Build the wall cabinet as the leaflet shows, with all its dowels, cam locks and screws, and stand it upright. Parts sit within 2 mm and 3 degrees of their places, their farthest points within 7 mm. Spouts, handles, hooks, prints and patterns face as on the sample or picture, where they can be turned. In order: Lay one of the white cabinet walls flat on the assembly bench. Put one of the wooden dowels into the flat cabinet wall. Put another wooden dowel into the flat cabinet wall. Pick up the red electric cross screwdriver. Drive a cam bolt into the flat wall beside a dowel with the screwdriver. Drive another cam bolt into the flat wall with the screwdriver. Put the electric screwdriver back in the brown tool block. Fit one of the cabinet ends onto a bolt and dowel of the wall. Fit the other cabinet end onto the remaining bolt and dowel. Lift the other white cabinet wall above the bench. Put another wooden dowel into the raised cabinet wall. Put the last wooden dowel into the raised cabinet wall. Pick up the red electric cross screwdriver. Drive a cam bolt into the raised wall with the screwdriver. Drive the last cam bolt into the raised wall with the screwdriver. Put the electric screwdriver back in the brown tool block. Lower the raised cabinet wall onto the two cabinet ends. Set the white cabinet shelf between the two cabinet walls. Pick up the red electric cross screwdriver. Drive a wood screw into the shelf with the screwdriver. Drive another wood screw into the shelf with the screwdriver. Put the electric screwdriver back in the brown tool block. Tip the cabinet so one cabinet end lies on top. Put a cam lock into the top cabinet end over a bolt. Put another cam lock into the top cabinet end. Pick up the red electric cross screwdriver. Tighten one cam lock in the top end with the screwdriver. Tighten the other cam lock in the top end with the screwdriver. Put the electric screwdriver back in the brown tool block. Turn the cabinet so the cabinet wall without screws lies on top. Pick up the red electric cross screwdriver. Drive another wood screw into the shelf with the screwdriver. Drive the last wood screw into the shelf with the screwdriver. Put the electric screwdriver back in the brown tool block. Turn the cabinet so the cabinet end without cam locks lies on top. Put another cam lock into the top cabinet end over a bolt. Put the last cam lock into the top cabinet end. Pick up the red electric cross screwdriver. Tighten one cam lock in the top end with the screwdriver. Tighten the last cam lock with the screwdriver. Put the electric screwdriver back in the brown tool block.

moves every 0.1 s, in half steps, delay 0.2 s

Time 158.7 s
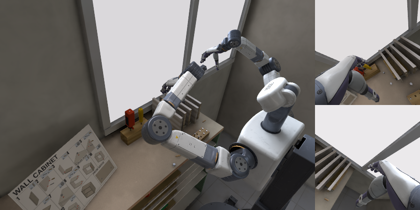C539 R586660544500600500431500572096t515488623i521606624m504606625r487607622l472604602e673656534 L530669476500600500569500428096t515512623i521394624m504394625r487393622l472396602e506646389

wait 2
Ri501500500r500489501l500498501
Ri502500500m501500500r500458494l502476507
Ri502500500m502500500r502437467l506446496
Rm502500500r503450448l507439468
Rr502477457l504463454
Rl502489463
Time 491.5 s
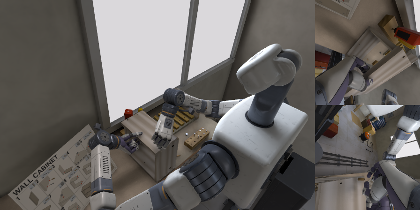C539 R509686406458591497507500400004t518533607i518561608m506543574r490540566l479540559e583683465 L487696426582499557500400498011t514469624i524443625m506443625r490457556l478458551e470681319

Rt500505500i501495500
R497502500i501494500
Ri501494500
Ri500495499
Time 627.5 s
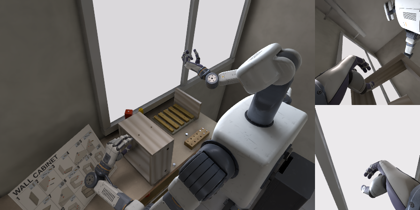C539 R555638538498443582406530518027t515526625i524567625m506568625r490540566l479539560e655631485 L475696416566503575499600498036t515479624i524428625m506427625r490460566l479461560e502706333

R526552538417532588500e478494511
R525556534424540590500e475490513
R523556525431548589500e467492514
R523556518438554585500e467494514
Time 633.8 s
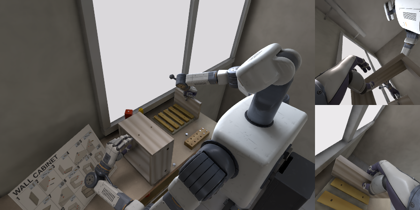C539 R560726543500600500573500568010t515534624i524560625m505560625r490540561l479540555e612648492 L475696416566503575499600498036t515479624i524428625m506427625r490460566l479461560e502706333

Re505518496
Re511534491
Rr500501499l500501498e513544487
Re510542487
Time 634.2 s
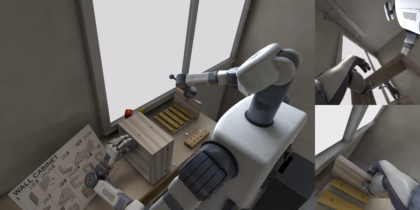C539 R560726543500600500573500568010t515534624i523560625m505560625r490541558l479541553e612649491 L475696416566503575499600498036t515479624i524428625m506427625r490460566l479461560e502706333

Re508540485
Rm500487494r499501499e504544483
Re503544482
Re500542482
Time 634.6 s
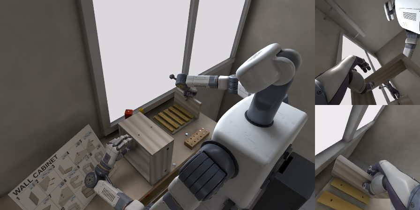C539 R560726543500600500573500568010t515534624i523560625m505560625r490542557l478542551e614657489 L475696416566503575499600498036t515479624i524428625m506427625r490460566l479461560e502706333

Re499540480
Re495542478
hold
R500500500500500500500e498516491
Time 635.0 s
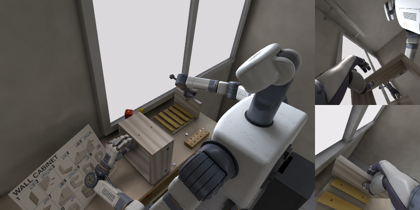C539 R560726543500600500573500568010t515534624i523560625m506560625r490542556l478542551e614666485 L475696416566503575499600498036t515479624i524428625m506427625r490460566l479461560e502706333

Re499506496
hold
hold
hold
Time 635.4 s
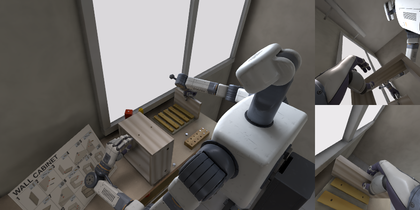C539 R560726543500600500573500568010t515534624i523560625m506560625r490542556l478542551e613670483 L475696416566503575499600498036t515479624i524428625m506427625r490460566l479461560e502706333

R499468498 L500506500488500489500
R499438496498498504500 L500512500476498478500
R494430484496492514500 L499518498468498472500e516506460
R490446466491486523500 L500516497468498472500
R487470456489484530500 L500516497467498473500
